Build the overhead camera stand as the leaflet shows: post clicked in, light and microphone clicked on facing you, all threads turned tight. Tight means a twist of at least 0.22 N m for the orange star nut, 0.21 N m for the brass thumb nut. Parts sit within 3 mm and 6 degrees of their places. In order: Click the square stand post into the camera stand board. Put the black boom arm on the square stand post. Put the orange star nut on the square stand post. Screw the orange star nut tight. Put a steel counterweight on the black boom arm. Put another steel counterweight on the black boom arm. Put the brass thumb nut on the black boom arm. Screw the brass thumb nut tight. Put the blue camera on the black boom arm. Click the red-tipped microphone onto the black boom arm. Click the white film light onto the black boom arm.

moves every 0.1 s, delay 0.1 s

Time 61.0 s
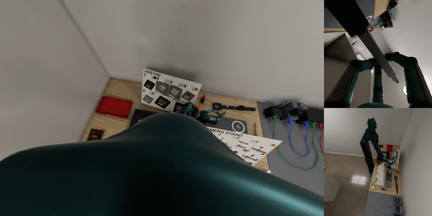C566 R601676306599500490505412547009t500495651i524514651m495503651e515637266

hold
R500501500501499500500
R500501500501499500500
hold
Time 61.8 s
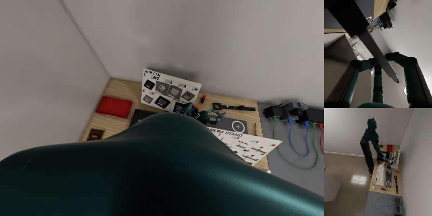C566 R601676306600501491505411546009t500495651i524514651m495503651e514638265

hold
R500499501
R500500501
R500502501
R500503501
R500504501
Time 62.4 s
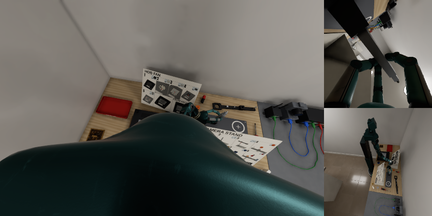C566 R601676306600501491505411545009t500495651i524514651m495503651e515638265

hold
R500504500
hold
R500503500
hold
R499502499
hold
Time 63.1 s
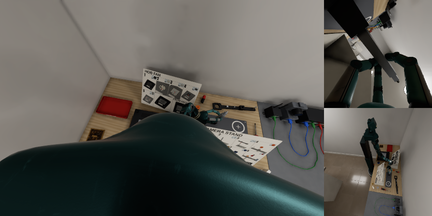C566 R601676306600500491504411545009t500495651i524514651m495503651e515638265

R500503500499499501500
R499502500
R499501500
R501500500500499500500
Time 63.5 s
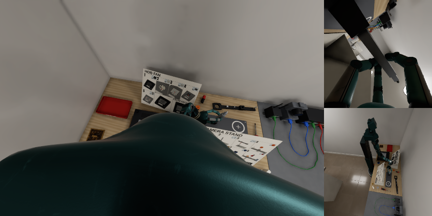C566 R601676306600501491505411546009t500495651i524514651m495503651e515638265

R500501500
R499501500
R499502500
hold
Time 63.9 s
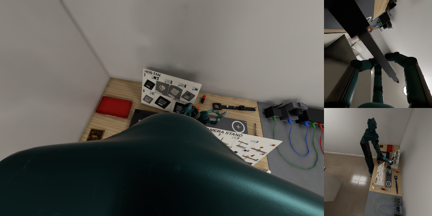C566 R601676306600501492504411546009t500495651i524514651m495503651e514638265

R499503500
R500503500
R500502499
R499501499
hold
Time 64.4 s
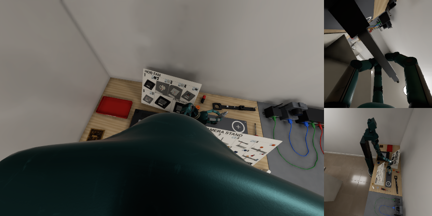C566 R601676306600500492504411546009t500495651i524514651m495503651e515638265

hold
hold
R499502500
R499501499
R499500498
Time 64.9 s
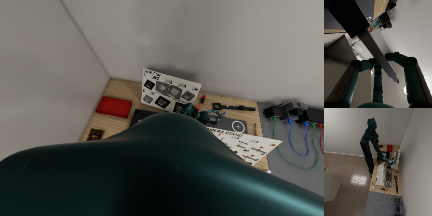C566 R601676306600500492504411546009t500495651i524514651m495503651e514638265

R499500499
hold
R499501500
R499502500
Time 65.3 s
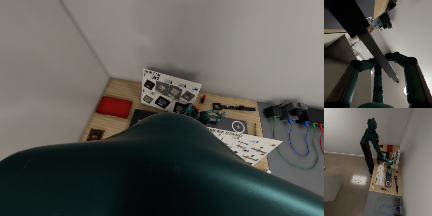C566 R601676306600501492504411546009t500495651i524514651m495503651e514638264

hold
R499502499
R498500499
R498500500
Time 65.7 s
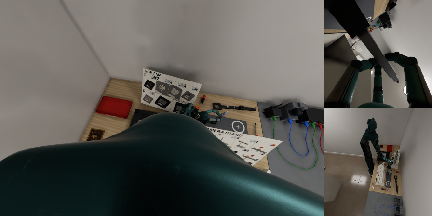C566 R601676306600500492504411546009t500495651i524514651m495503651e514638265

R499501501
hold
R499502500
hold
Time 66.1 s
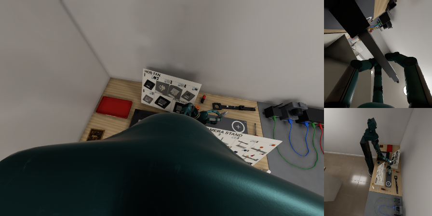C566 R601676306600501492504411546009t500495651i524514651m495503651e514638265

R498501501
R498500501
R499500501
R500501501
hold
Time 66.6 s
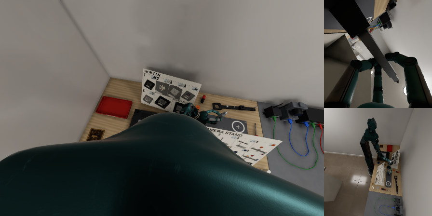C566 R601676306600501491505411546009t500495651i524514651m495503651e514638265

R499502500
hold
R499500502
hold
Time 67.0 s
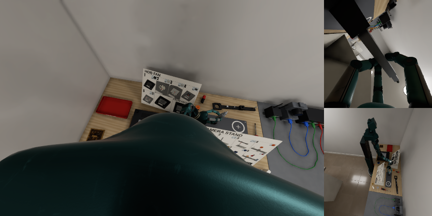C566 R601676306600500492504411546009t500495651i524514651m495503651e515638265

R500500501
hold
R500501501
R500502501
hold
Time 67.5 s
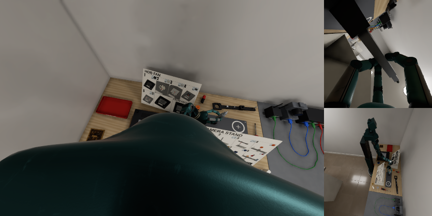C566 R601676306600501492504411546009t500495651i524514651m495503651e515638265

R499501502
R500500503
R501500502
R501500501
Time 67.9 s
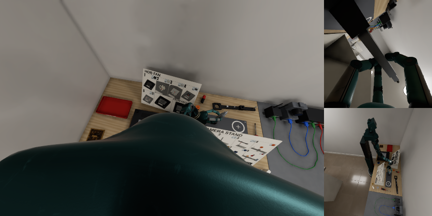C566 R601676306600501491505411546009t500495651i524514651m495503651e515638265

R501501501
hold
R501502501
hold
R502500502
hold
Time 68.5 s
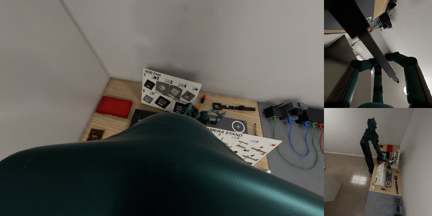C566 R602677306600501492504411546009t500495650i524514651m495503651e515638265

R501501501
hold
R501502500
hold
R501501501
R502500500
hold
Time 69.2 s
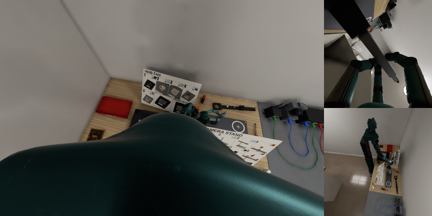C566 R602677306600501492504411546009t500495650i524514651m495503651e515638265

R501501499
hold
R501502499
hold
R502501499
R502500499
R501500499
R501501499
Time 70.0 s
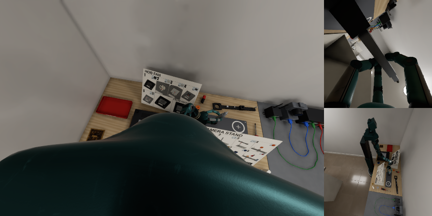C566 R602677306600501492504411546009t500495650i524514651m495503651e515638265

R501502499
R500502499
hold
R501502499
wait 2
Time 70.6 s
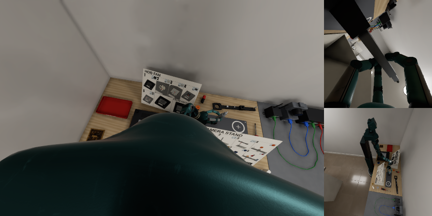C566 R602677306600500492504411546009t500495650i524514651m495503651e515638265

hold
R501504499
R501506499
R501508499
R501509499
R501509499
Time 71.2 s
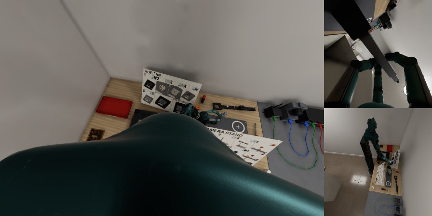C566 R602678306600500492504411546009t500495650i524514651m495503651e515638265

R501508499
R501509498
R501511498
hold
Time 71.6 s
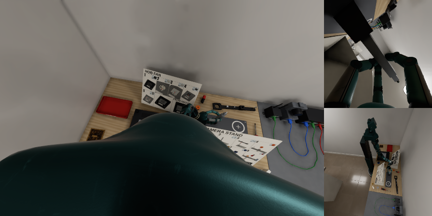C566 R602679307600499492503411545009t500495650i524514651m495503651e516637267

hold
hold
R501504498t500524481i463479474m533481467
R500499498t500503494i479488489m512493488
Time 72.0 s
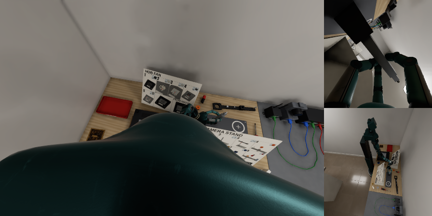C566 R602679306600499492503411545009t500495650i524514651m495503651e516637267

R501498498t500480501i498499499m485509499
Rt500476503i504503501m477514502
Rt500475504i505503501m476514503
Ri505503502
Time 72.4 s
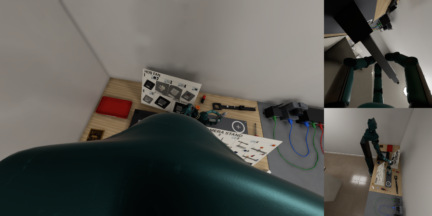C566 R601679306600501493504411546027t500480651i525514651m486508650e514638264

R499499499t500495501i503502501m494503501
Ri501500500
Rt500501500i499499500
hold
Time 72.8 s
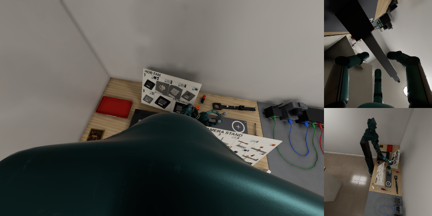C566 R601678305600501492504411546051t500467653i530517653m471517653e515638265

R498499501t500498500i501501500m499501500
R490497501t500495500i503502500m497502500
R481492501499500499500
R477481500494499496500
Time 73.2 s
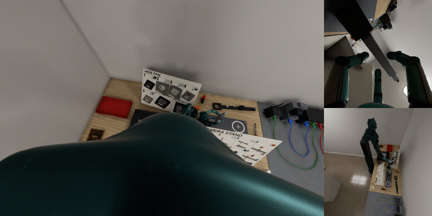C566 R600678306600501492504411546053t500465653i530517653m470517653e514638264

R479469499489498492500
R487455500486499489500
R496445503486500488500
R502440509490501490500
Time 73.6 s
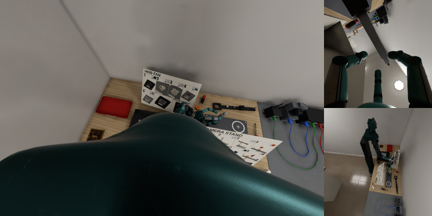C566 R592666306599491495496418557058t500462653i532518653m468519653e510639260

R505439513494501493500
R508438516498501495500
R510439518501501497500
R511440519503501498500
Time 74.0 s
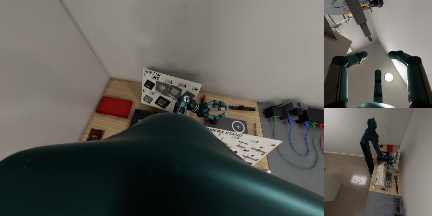C566 R593640310598481496488425565058t500462653i532518653m468519653e510639263

R511441519505500499500
R512441519506499500500
R512441519506498500500
R511441519506498500500
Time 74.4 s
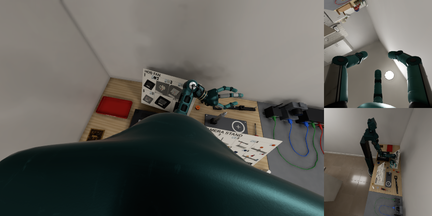C566 R598616318598480494488421560058t500462653i532518653m468519653e516634274

R510441518506497501500
R510442517506496501500
R510444516506496501500
R509451514505496501500
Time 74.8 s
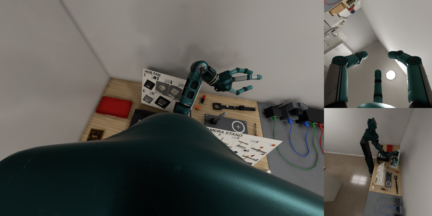C566 R602591326598482497487416553058t500462653i532518653m468519653e522626288

R507459511504497501500
R505468508503497501500
R504475506
R502486503501498500500
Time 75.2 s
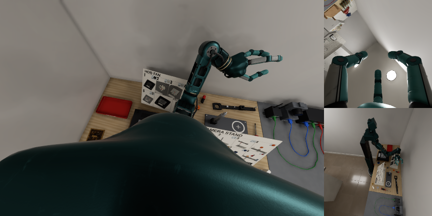C566 R606573331599484500486413547058t500462653i532518653m468519653e528616299

hold
hold
hold
B500500498
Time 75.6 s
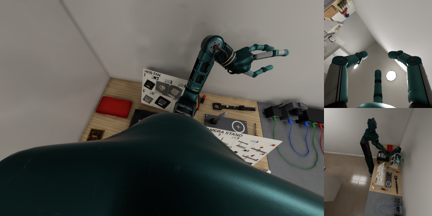C566 R606570332599484502485412546058t500462653i532518653m468519653e529614300

B498500494
B495500486
B493500479
B491500471
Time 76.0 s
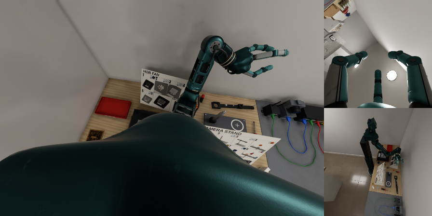C566 R606570332599484502485412546058t500462653i532518653m468519653e528614300

R501499498 B489500465
B486501458
R501500499 B484501451
R500500499500501500500 B482501445
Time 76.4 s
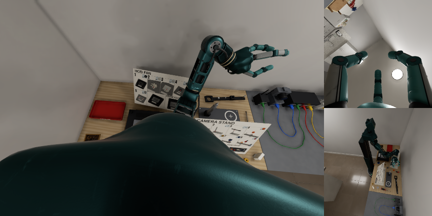C566 R606570332599484502485412546058t500462653i532518653m468519653e528614301

R500499498 B481501441
B479501435
B478502430
R500500499 B476502426
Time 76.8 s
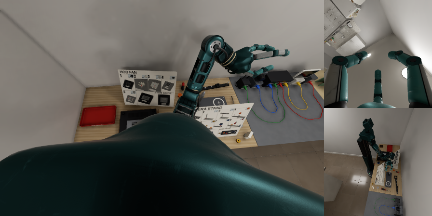C566 R606570331599484501486412546058t500462653i532518653m468519653e527614302

B475502423
B474502420
B473502417
B472502415
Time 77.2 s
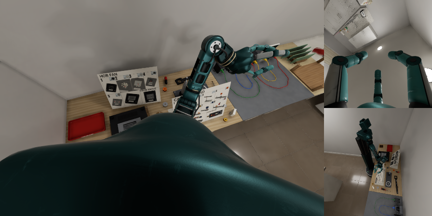C566 R606570331599484501486412546058t500462653i532518653m468519653e527614302

B472502413
B472503412
R500500499 B472503412
B472503414
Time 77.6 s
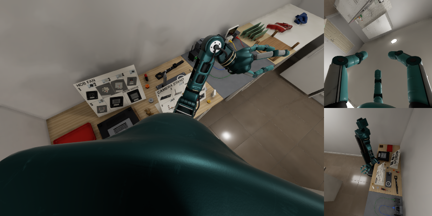C566 R606570331599484501486412546058t500462653i532518653m468519653e527614303

B472503416
B472502416
R498499500 B474502419
B475502421
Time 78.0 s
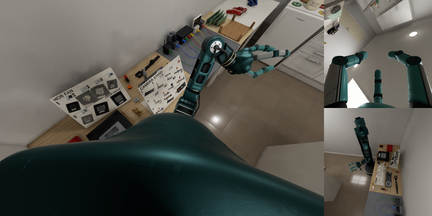C566 R607570331599484501486412546058t500462653i532518653m468519653e527614302

B476502424
B477502428
B478502433
B480502438
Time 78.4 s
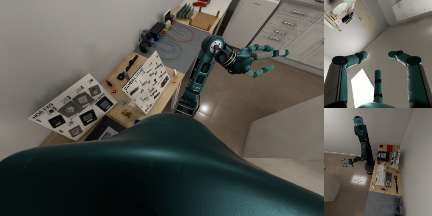C566 R606570331599484501486412546058t500462653i532518653m468519653e527614302

B482502444
R499500501 B484502450
B486501456
R499500502 B488501463
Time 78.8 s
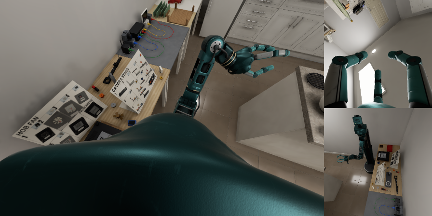C566 R607570331599484501486412546058t500462653i532518653m468519653e528614302

B490501469
R499500501 B492501475
R499500501 B495501482
R498500502 B497501489
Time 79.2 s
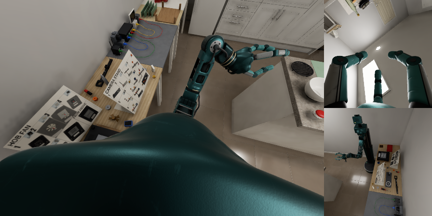C566 R606570332599484501486412546058t500462653i532518653m468519653e529614301

B502501495
B512501498
R500501502 B526501498
B540500494
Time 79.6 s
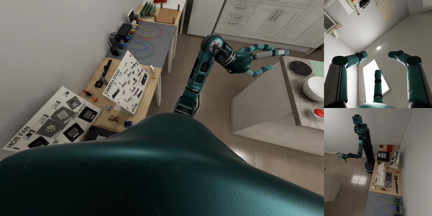C565 R606569332599484501485412546058t500462653i532518653m468519653e529614301

B551500491
B559500492
B564499493
B564499492
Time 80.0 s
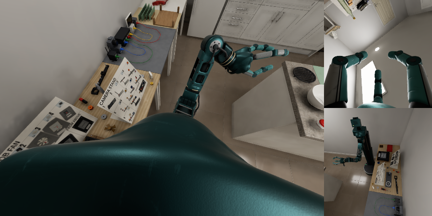C566 R606570332599484501486412546058t500462653i532518653m468519653e528614297

B561499494
B554499496
B544499496
B531499497
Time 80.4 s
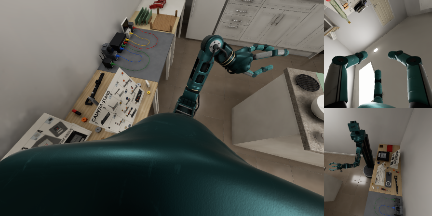C566 R606570332599484501486413546058t500462653i532518653m468519653e528614297

B517499498
B506499501
R499497493501499500500 B502499508
B505499517
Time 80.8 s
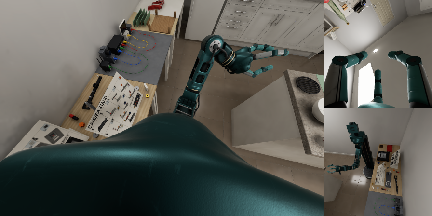C566 R606570332599484501486412546058t500462653i532518653m468519653e529614300

B509499525
R499502506 B513499532
B517500538
B520500544
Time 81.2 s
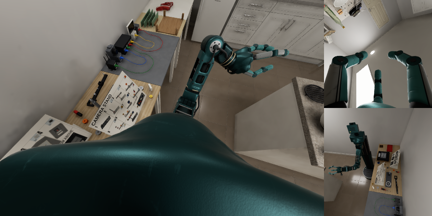C566 R606570332599484502485412546058t500462653i532518653m468519653e530614299

R499500500 B522500550
B524500556
R499499500 B527501563
R499500502 B530501568
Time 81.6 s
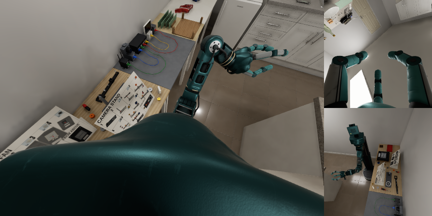C566 R606570332599484502485412545058t500462653i532518653m468519653e530614299

B532501573
B534502577
R499500501 B535502582
B537502585
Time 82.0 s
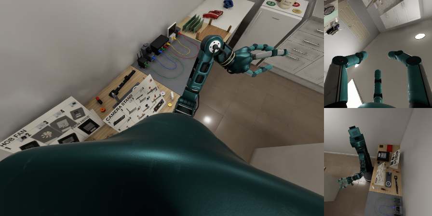C566 R606570332599485502485412546058t500462653i532518653m468519653e530614298

B538503587
B539503591
B540503591
R499500501 B540503591
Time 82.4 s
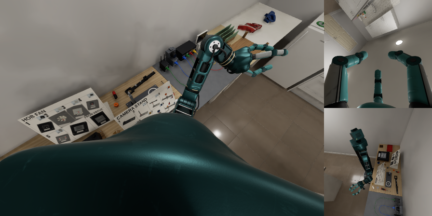C566 R606570332599484502485412546058t500462653i532518653m468519653e530614298

B540504591
B540504591
B539504588
B538504585
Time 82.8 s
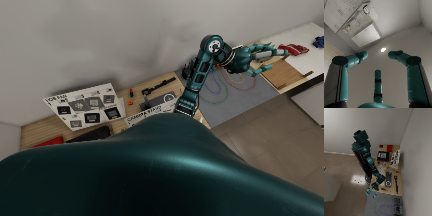C566 R606570332599484502485412546058t500462653i532518653m468519653e530614298

B537503582
B536503578
B534503575
B532503572
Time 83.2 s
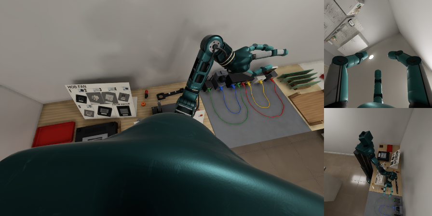C566 R606570332599484502485412546058t500462653i532518653m468519653e530614298

B530503565
R499499498 B528502559
B525502553
B522502549
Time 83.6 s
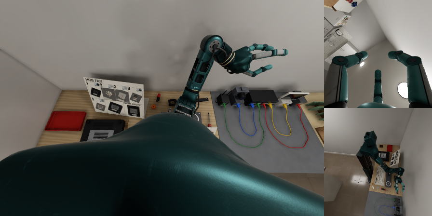C566 R606570332599484502485412546058t500462653i532518653m468519653e530614298

B520502543
B517501535
R500500499 B513501528
R501500499 B510501523
